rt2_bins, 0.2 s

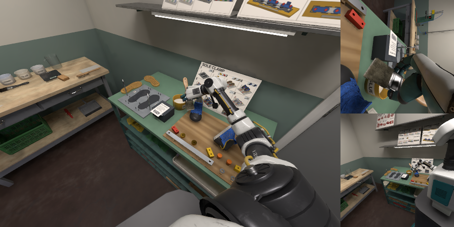R 560 -471 157, 60 -21 -77, 34 94 1, 45, tips 15 16 125, 24 75 125, 6 76 125, -10 43 56, -22 42 51. Base. Head -30 45. Camera 65 -47 670, 61 -35 -71, -50 -87 0

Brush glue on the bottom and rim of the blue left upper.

0 129 128 127 128 128 128 175 128 128 128 128 128 128 128 128 128 128 128 128 128 128 128 128 128 128 128 128
